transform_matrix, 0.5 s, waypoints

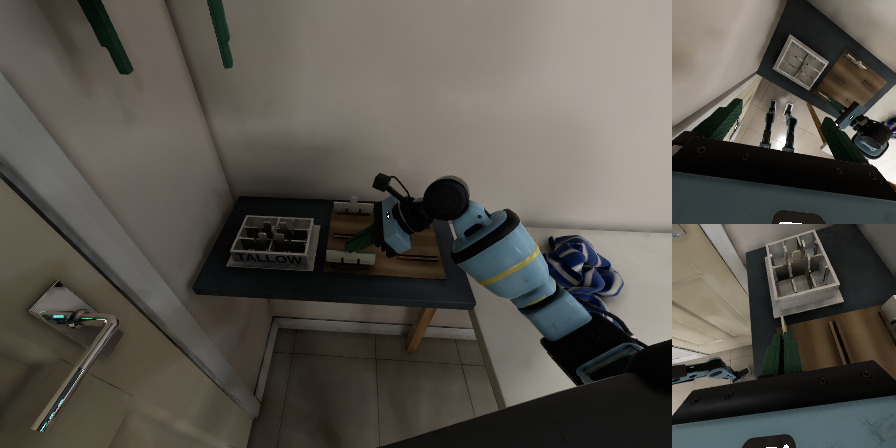R 528 -134 77, 23 72 -66, 95 -31 0, 3. L 592 89 413, 0 0 -100, 0 -100 0, 110. Base. Camera 174 -19 498, 70 -16 -70, -23 -97 0
right matrix: 0.203 0.952 0.231 0.528 0.628 -0.307 0.715 -0.134 0.751 -0.001 -0.660 0.077; gripper: 0.003
left matrix: 1.000 0.001 -0.001 0.592 0.001 -1.000 0.000 0.089 -0.001 0.000 -1.000 0.413; gripper: 0.110
base: 0.000 0.000 0.000

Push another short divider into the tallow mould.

right matrix: 0.447 0.735 0.509 0.560 0.489 -0.678 0.550 -0.079 0.749 0.003 -0.662 0.127; gripper: 0.000
left matrix: 1.000 0.001 -0.001 0.591 0.001 -1.000 0.000 0.090 -0.001 0.000 -1.000 0.414
